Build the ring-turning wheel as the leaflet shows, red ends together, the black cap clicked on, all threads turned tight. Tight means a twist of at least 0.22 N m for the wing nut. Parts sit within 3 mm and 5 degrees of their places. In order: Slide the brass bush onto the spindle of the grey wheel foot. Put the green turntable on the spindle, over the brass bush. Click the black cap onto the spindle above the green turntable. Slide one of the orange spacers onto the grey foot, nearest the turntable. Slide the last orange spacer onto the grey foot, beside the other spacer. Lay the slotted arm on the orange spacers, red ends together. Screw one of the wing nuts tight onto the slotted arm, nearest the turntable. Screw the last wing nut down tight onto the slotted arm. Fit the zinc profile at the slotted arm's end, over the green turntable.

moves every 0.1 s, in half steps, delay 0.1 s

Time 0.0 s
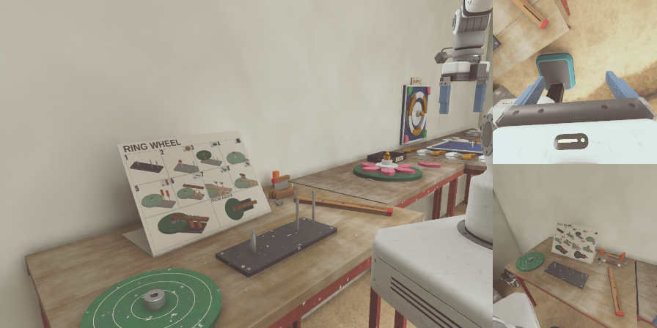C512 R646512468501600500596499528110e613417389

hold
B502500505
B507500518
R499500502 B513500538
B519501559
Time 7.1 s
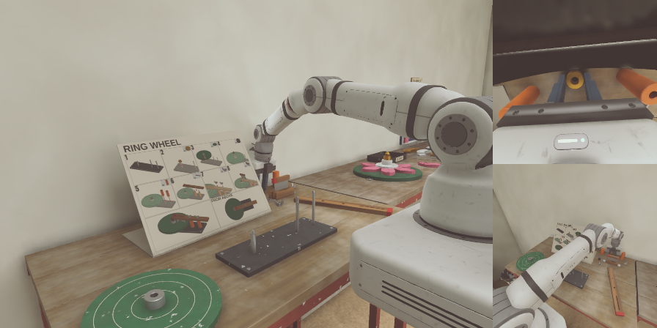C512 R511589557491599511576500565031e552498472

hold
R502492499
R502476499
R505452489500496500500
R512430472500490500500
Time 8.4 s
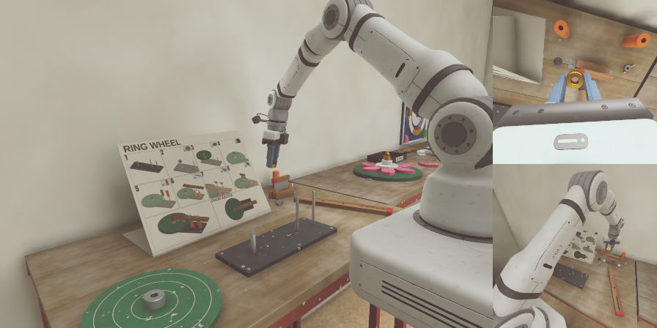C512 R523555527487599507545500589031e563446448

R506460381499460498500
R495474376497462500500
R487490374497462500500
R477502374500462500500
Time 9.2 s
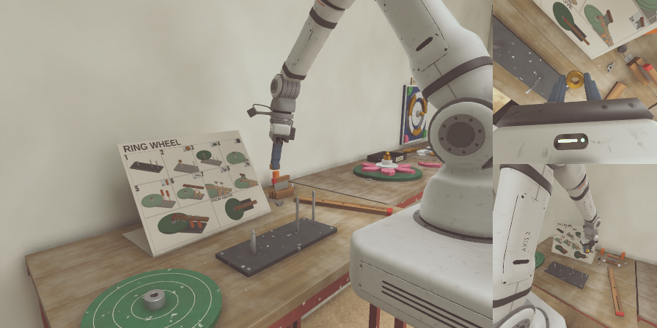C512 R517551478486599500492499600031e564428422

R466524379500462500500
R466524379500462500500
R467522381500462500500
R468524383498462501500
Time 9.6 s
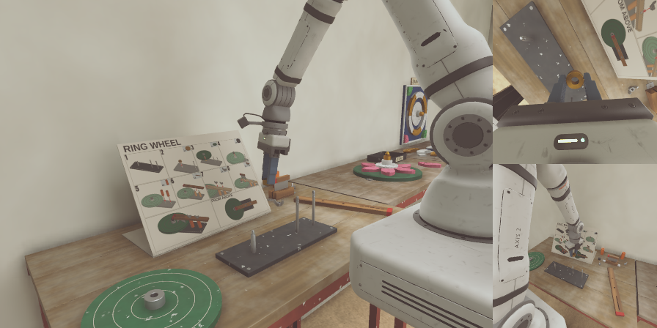C512 R510556453487599496466500594031e560426413

R467524384498462501500
R469524387498464501500
R474530408500468500500
R484538440500474500500
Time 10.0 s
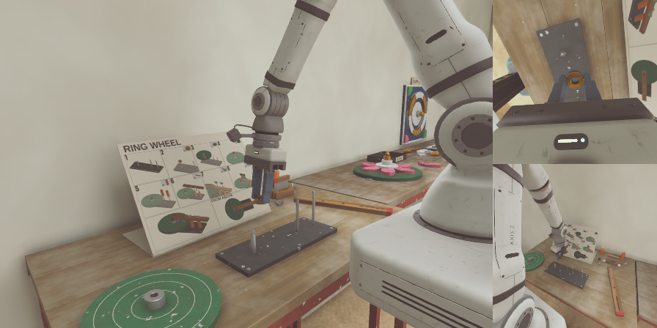C512 R504560433488599493445500584031e555426407

R491542470498484501500
R495536489498492501500
R499524498
hold
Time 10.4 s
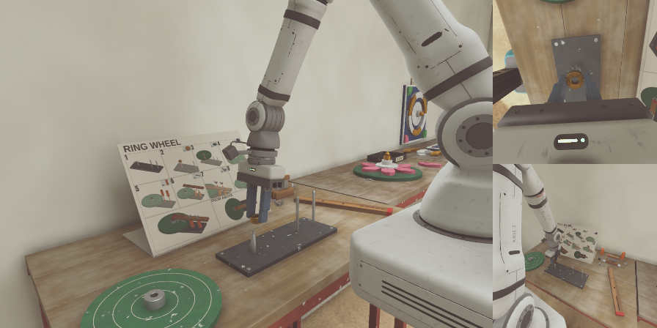C512 R502569424489599491435500576031e547429407

hold
hold
R496502501
R491506501
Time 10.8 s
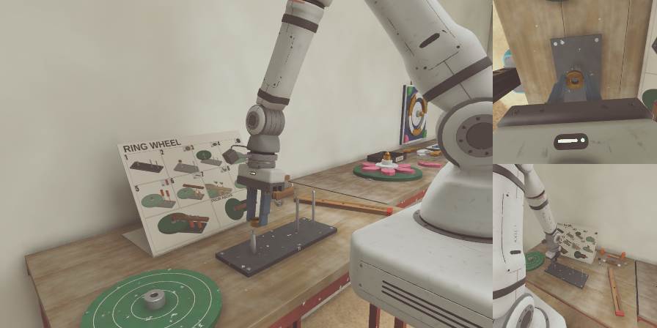C512 R502569425489599491435500576031e547430408

R488508501
R490508503
R494510502
R498516501
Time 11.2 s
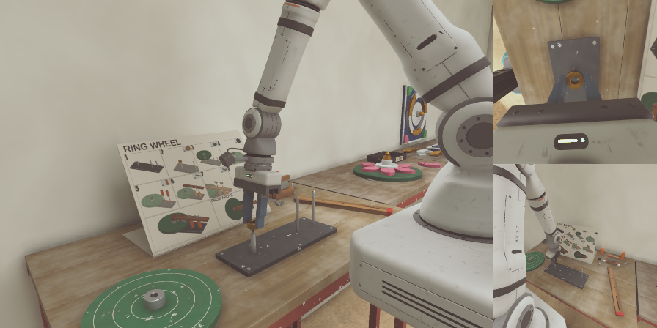C512 R500571425489599491435500576031e545431409

R500530500
R502542499
R502556499
R503560500
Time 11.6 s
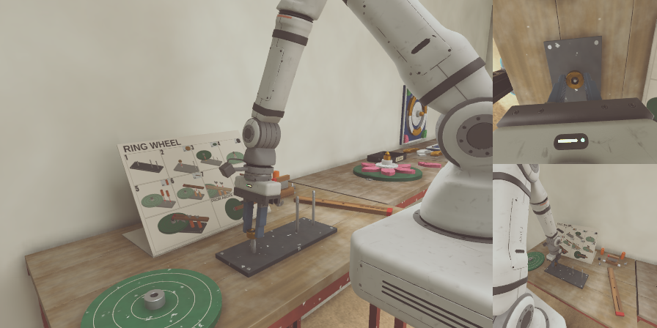C512 R500579425489599491435500576031e539436412

R503548500
R501530502
R503514500
hold
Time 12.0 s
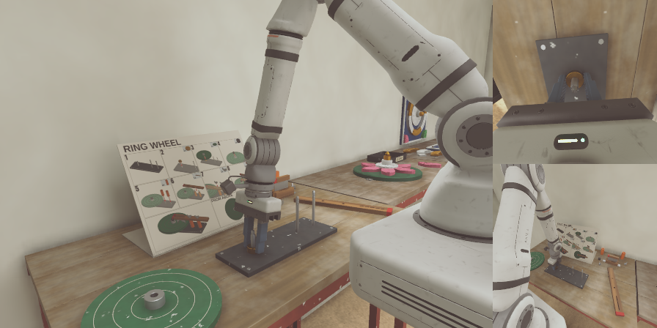C512 R500587425488599491435500576031e534441415

hold
R500500500
hold
hold
hold
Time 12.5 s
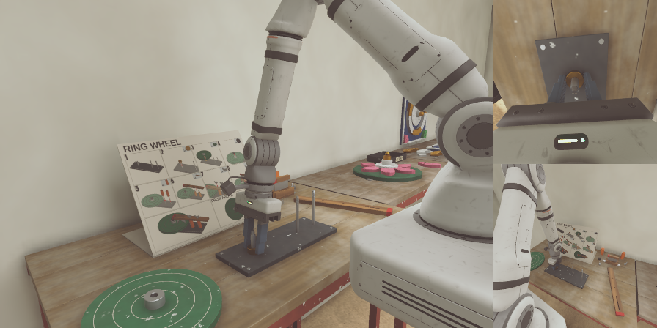C512 R500587425489599490435500576031e534441415

hold
hold
hold
hold
R500500500500500500525
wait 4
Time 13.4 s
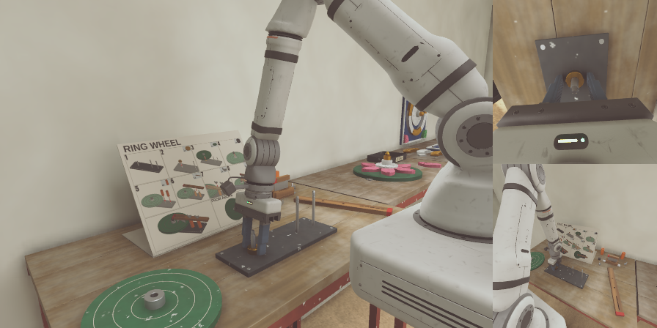C512 R500587425489599490435500576051e534441415

hold
hold
R500488500
R502472499
R500446497
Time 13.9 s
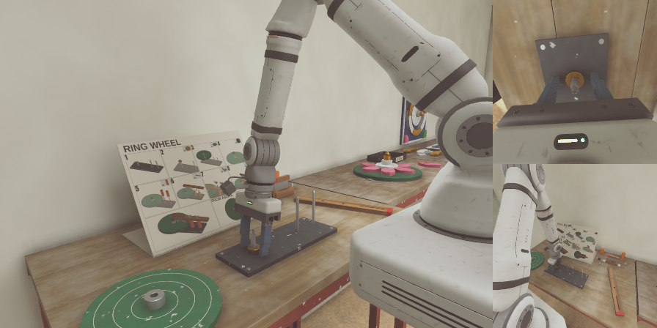C512 R499585425489599491435500576056e535439414

R495422493
R473426473500500497500
R445454441502500496500
R421484416504500495500
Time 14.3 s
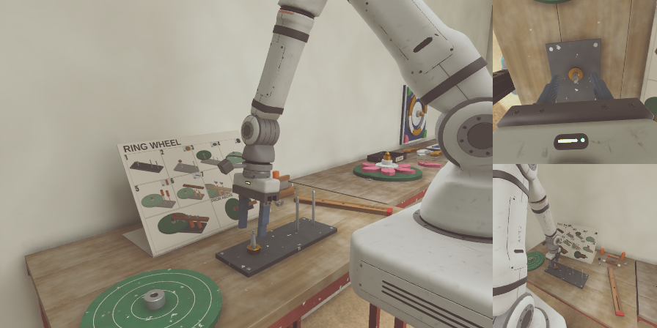C512 R498573423489599491435500576056e542432408

R412498408505500494500
R414504407504500495500
R414510407504500495500
R415514408504500495500
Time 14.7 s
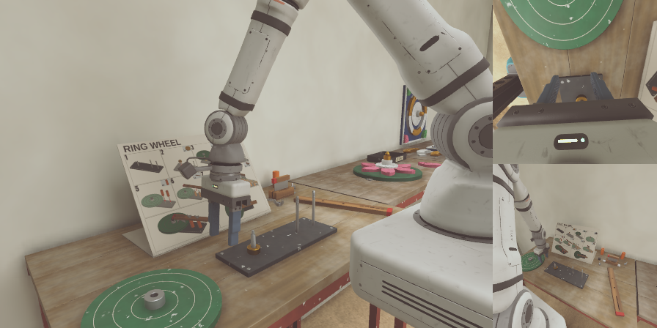C512 R479571403494600495435500576056e532436393

R415516408504500495500
R423514415504500495500
R432514428504500495500
R450512447502500496500
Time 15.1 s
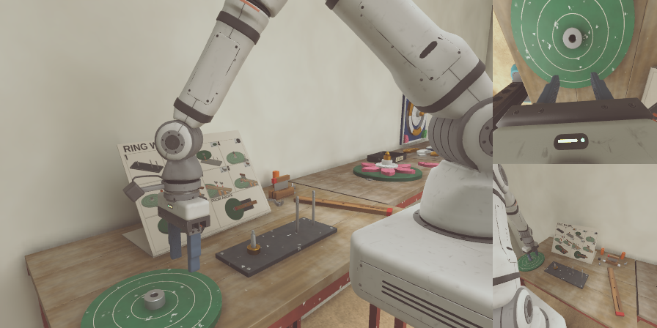C512 R463574385498600498435500576056e522445383

R466508463502500496500
R481504480
R491502491
hold
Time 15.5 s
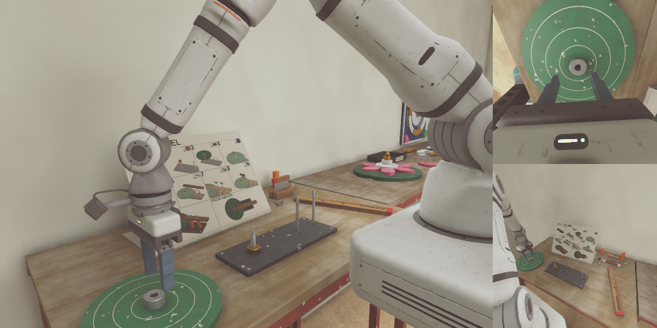C512 R456576378501600500435500576056e518448380

hold
hold
R500500500
R496510501
R491520501
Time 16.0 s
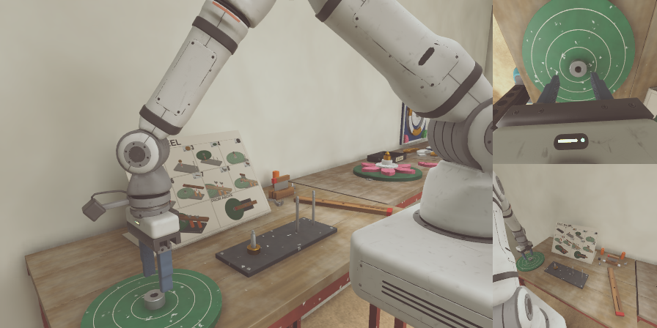C512 R456576378500600500435500576056e518449380

R490528503
R492530503
R496528501
R497524500
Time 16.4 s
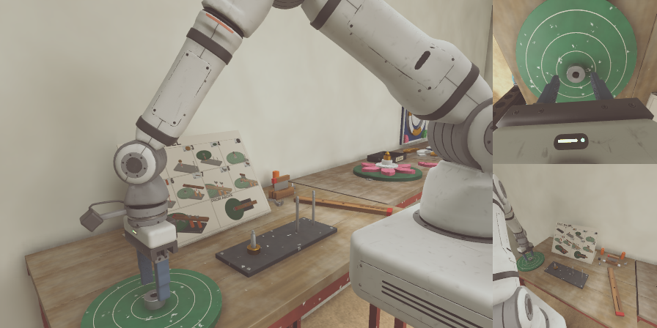C512 R454582379500600500435500576056e514453380

R497520500
R500518500
hold
hold
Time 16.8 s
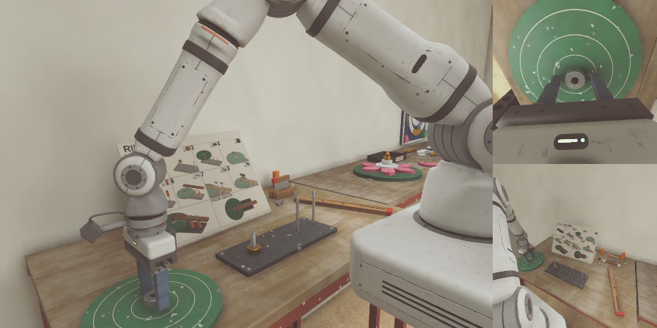C512 R454586379500600500435500576056e513455380

R500500500
hold
hold
R500500500500500500460
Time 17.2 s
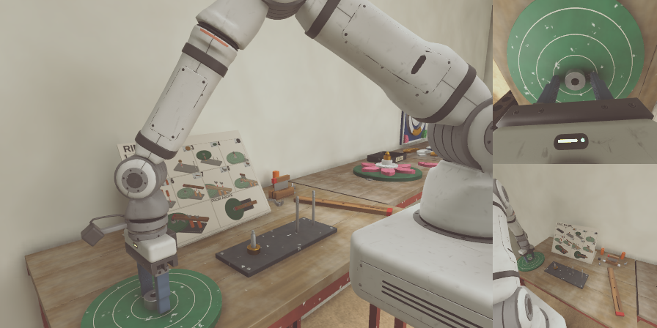C512 R454586379500600500435500576056e512455380

R500498500500500500460
R500500500500500500460
R500500500500500500460
R500500500500500500464
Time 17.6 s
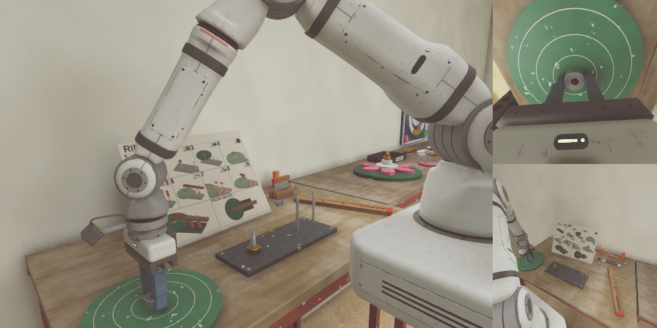C512 R454586379500600500435500576036e512455380

hold
R500492500
R500476500
R509454509
R523436523
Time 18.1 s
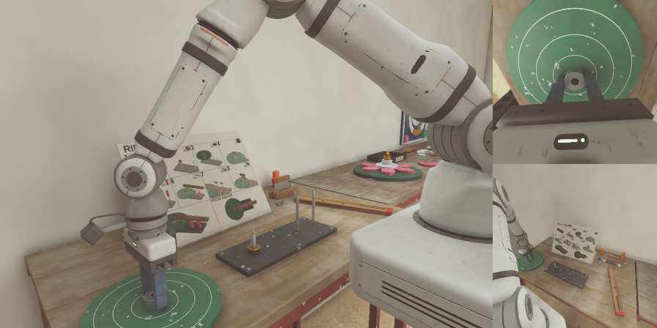C512 R454584379500600500435500576036e515453380

R543426543
R560428560
R571436572
R577442578
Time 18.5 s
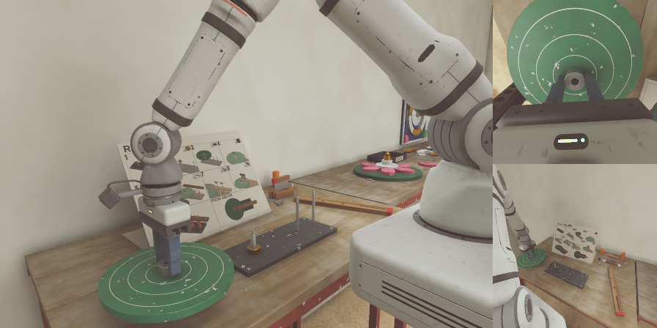C512 R463571388500600500434500576036e526440386

R578448579
R581456580
R584468583
R583480586
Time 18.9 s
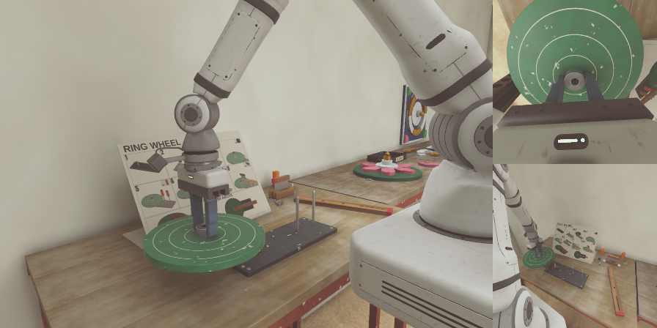C512 R479561404500600500434500576036e540431393

R582490584
R580498581
R565510564
R543526543
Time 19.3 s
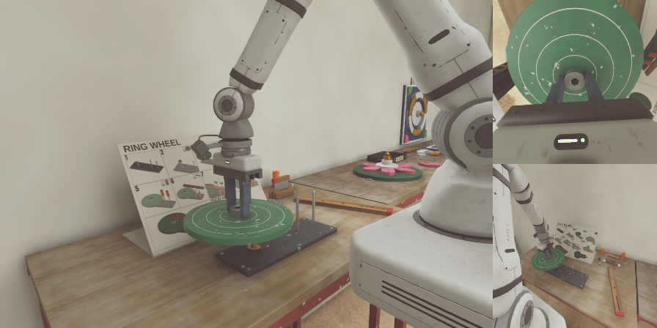C512 R496560421500600499435500576036e548427401

R521534522
R509532509
R504518502
R501506502501500502500
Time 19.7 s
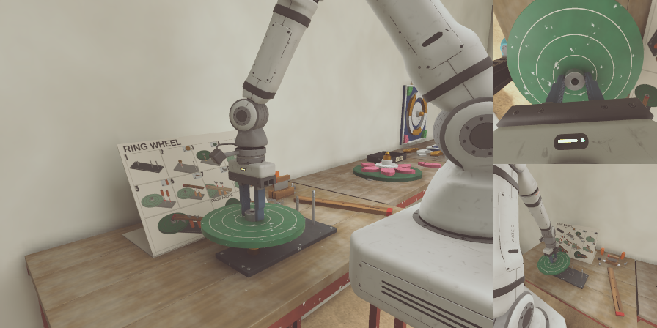C512 R500567425500600500435501576036e545430404

R500498500
R500496500
hold
hold
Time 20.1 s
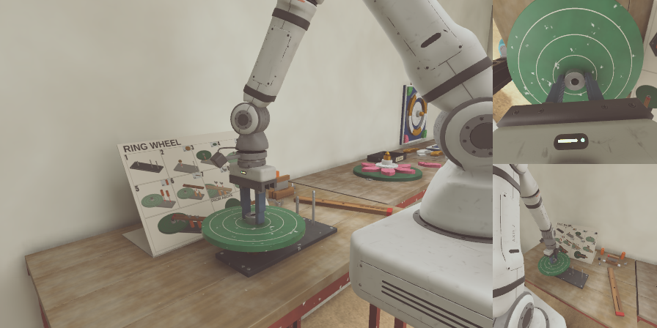C512 R500568425500600500434500576036e545430404

R500500500
R500502500
R499508498
R500512500
R502520499
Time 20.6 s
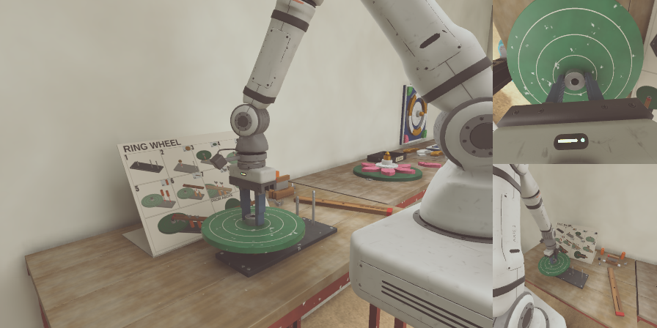C512 R500569425500600500435500576036e543431405

R502528499
R502536499
R500540500
R500532500
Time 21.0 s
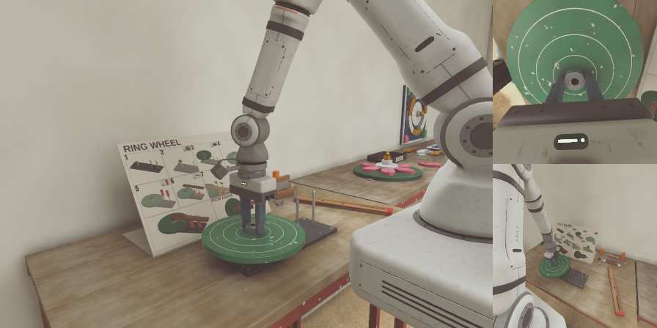C512 R500576425500600500434500576036e538435407

R500520500
R502506499
hold
hold
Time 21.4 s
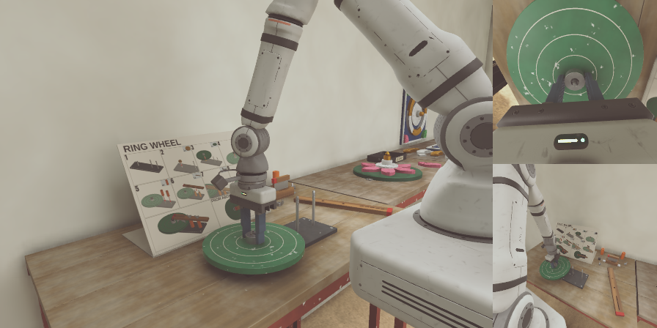C512 R500580425500600500435500576036e536437408

R500496500
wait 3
R500500500500500500512
hold
hold
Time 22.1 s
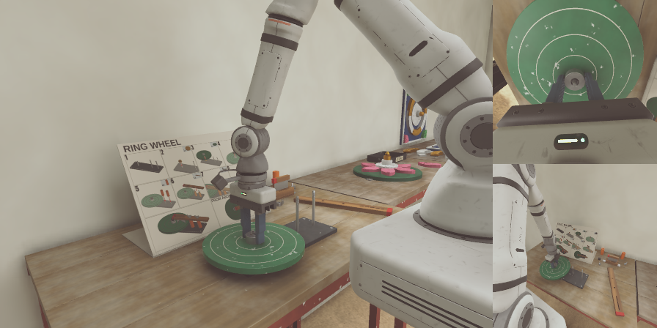C512 R500580425500600500434500576036e536437408

hold
hold
R502488499
R503474500
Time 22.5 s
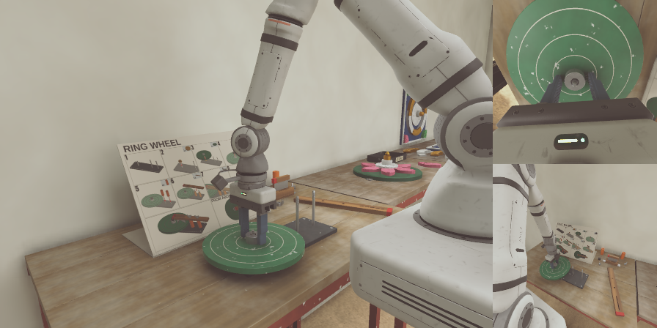C512 R500579425500600500435500576048e536437408

R509460520
R519456548
R529466582
R538484605
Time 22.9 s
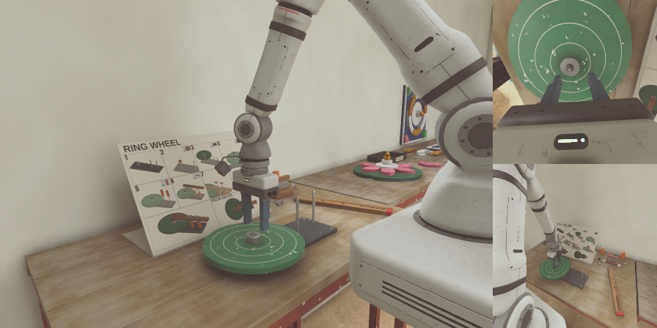C512 R503571434500600500434500576048e544432410

R543498619
R545502622
R545500622498500501500
R544500624498500504500
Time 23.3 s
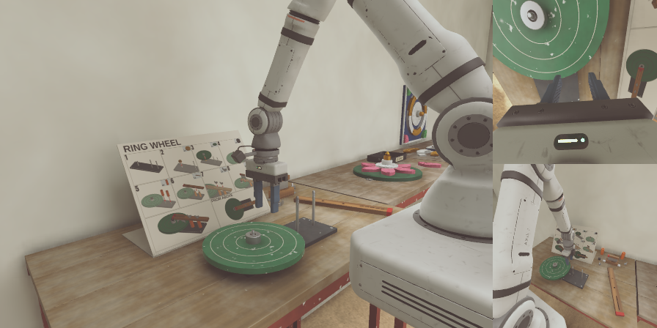C512 R512571458499600499434500576048e550435423

R544502624496500505500
R543500622496500505500
R544500621496500505500
R544498621496500505500
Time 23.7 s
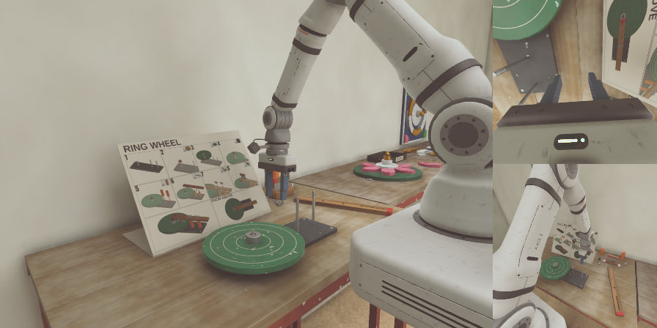C512 R521571483496600495434501576048e556440437

R544498621496500505500
R540496621496502505500
R510508613496502505500
R467524602497500507500
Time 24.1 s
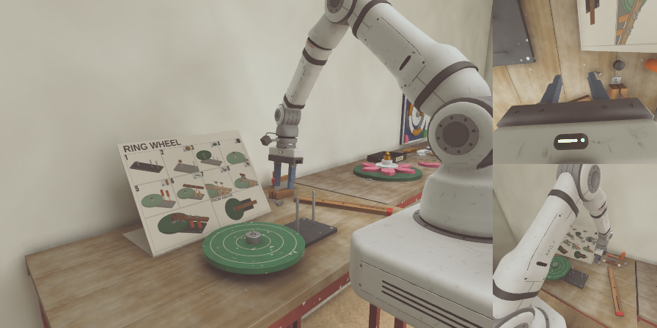C512 R528571507492599492435501576048e561449450

R434536579
R423536557500500503500
R435528536
R455522522
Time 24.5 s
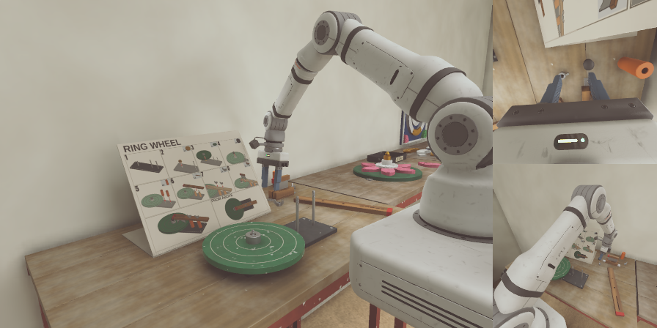C512 R515578520490599491435500576048e555464459

R474512511
hold
hold
hold
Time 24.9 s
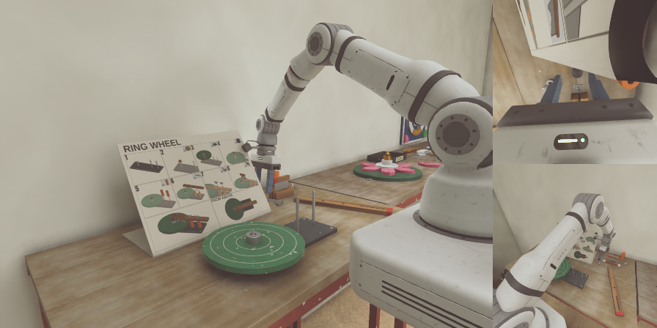C512 R512580522490599491435500576048e553467460

hold
R497516502
R495530503
R494538502
R496532501
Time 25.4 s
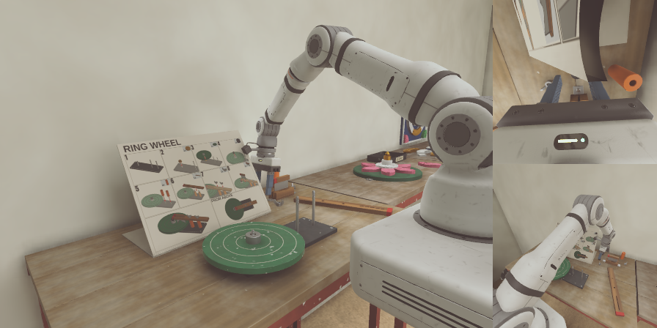C512 R511584522490599491435500576048e552470461

R498528501
R500524500
R500516500
hold
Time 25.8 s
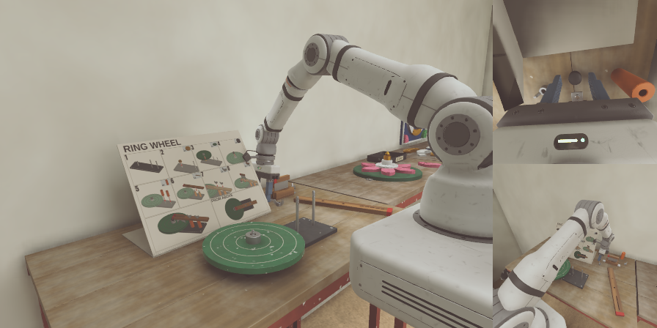C512 R511589523489599491435500576048e551474463

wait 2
R500498500500500500460
R500498500500500500460
R500500500500500500460
R500500500500500500460
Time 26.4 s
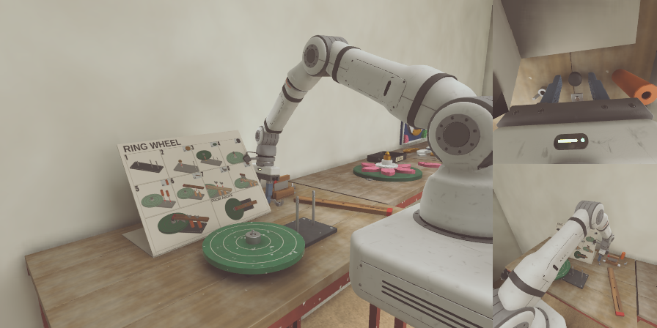C512 R511589523489599491435500576039e551474463

R500500500500500500465
hold
hold
hold
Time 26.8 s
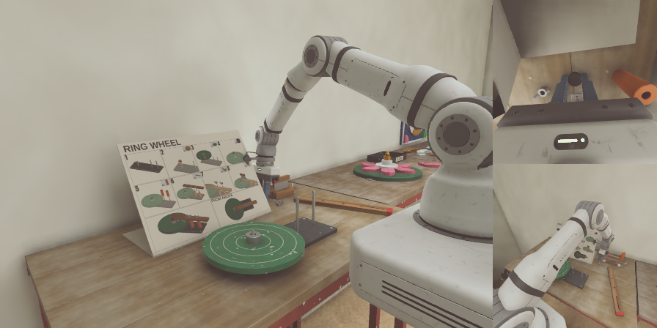C512 R511589523489599491435500576023e551474463

R502490499
R502474499
R510452493
R526434484
R544424466
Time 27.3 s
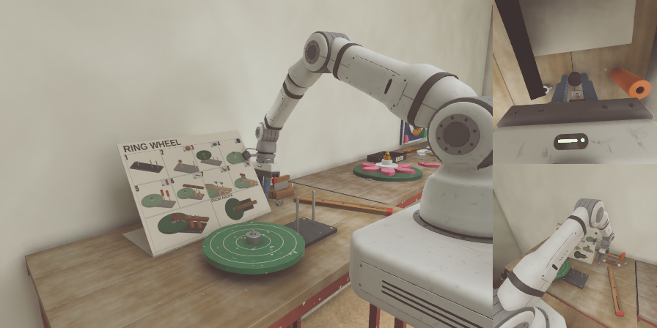C512 R512583522489599491435500576023e553467460

R560424443
R557436418
R542452397
R523470383
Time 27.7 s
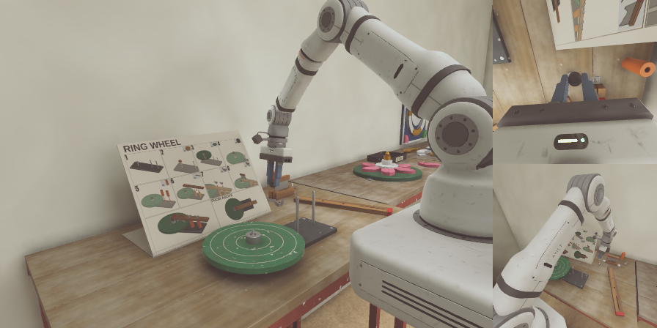C512 R522570512489599492435499576023e559452452

R508482377
R494490374
R484492374
R474494376
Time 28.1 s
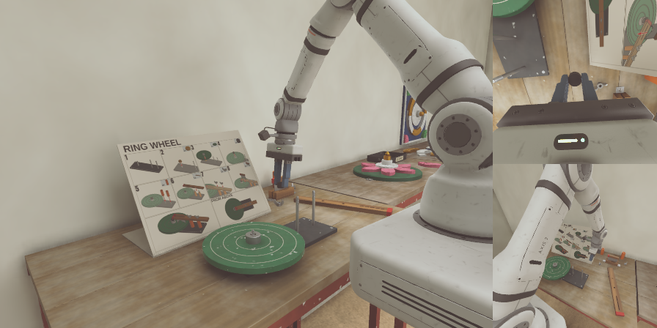C512 R523566484489599492435499576023e560436435

R467496381
R460496381
R454496383
R450496386
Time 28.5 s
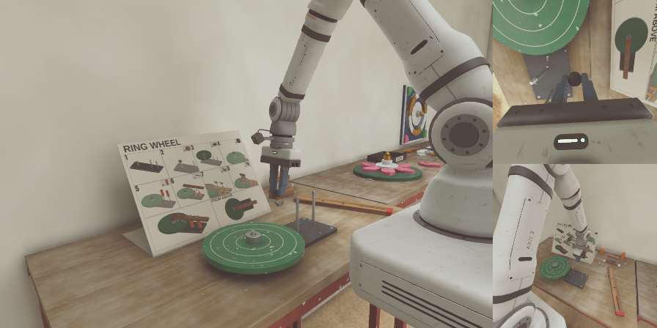C512 R516565460489599492435499576023e557430422

R449498387
R448498389
R449498394
R456506411
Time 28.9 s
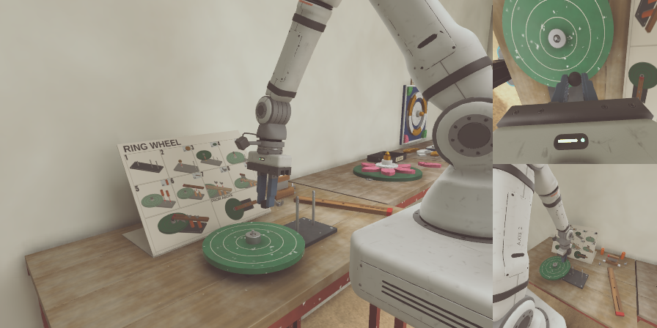C512 R506565437489599492435500576023e552428410

R469520436
R482530464
R491530484
R497522495
